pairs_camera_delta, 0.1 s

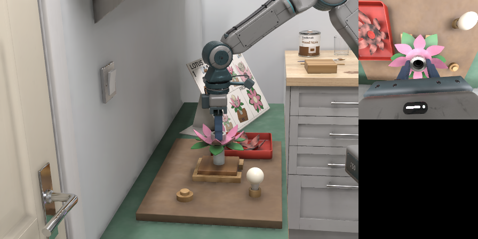R 111 38 1449, 4 95 31, -5 31 -95, 41. Camera 634, -4 -95 -31

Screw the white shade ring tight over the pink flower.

position x=+0 y=+0 z=+0 rotation rx=+1.1 ry=+26.3 rz=+8.6 grip=-7
